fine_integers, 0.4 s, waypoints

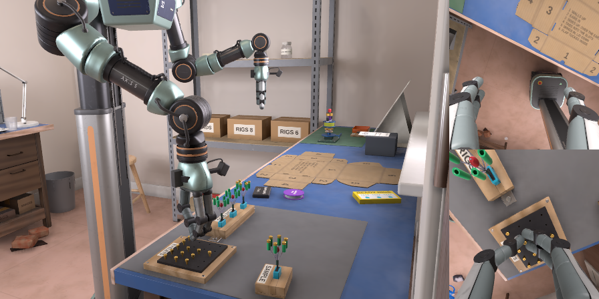R 266 -548 52, 0 0 -100, 67 -74 0, 0, tips 0 -8 145, 12 5 146, -12 9 146. L 420 312 209, 0 0 -100, 0 -100 0, 126, tips 0 75 145, 12 -74 147, -12 -74 147. Base. Camera 383 -1301 389, -7 97 -22, 100 6 -3
26576,-54789,5168,29322,11258,-42,0,0,-794,14492,1151,456,14585,-1152,938,14631,41965,31227,20911,-31415,2,30,12610,0,7515,14544,1152,-7409,14653,-1151,-7409,14653,0,0,0

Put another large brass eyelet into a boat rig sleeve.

28850,-49847,11639,30143,9032,57,0,0,-616,14427,1151,436,14586,-1152,734,14588,41981,31202,20900,-31421,2,17,12610,0,7515,14544,1151,-7410,14652,-1152,-7410,14652,2,7,1
